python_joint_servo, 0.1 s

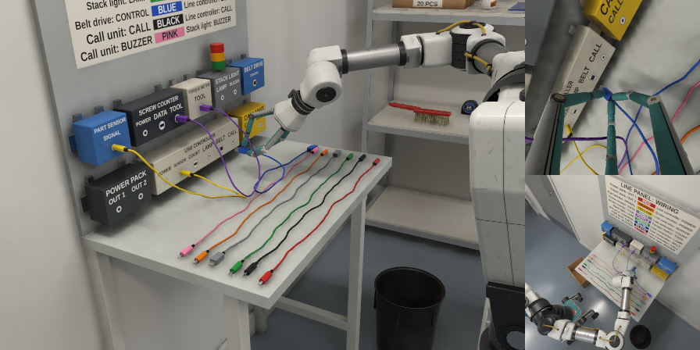R joints 103 62 -100 99 -118 46 43, 746 -281 68, 71 8 -70, -69 -7 -72, 14, tips 0 -24 199, 7 1 197, -8 2 197. Torso joints 243. Base. Camera -56 759 584, 54 -73 -41, -81 -58 -4
arm.servo_j([1.798, 1.087, -1.748, 1.724, -2.066, 0.806, 0.758])
arm.gripper.move(0.014)
arm.move_thumb(0.000, -0.024, 0.199)
arm.move_index(0.007, 0.001, 0.197)
arm.move_middle(-0.008, 0.002, 0.197)
torso.move(0.243)
base.move(0.000, 0.000, 0.000)

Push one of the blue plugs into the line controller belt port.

arm.servo_j([1.780, 1.019, -1.737, 1.622, -2.047, 0.792, 0.727])
arm.gripper.move(0.009)
arm.move_index(-0.005, 0.000, 0.193)
arm.move_middle(0.005, 0.000, 0.193)
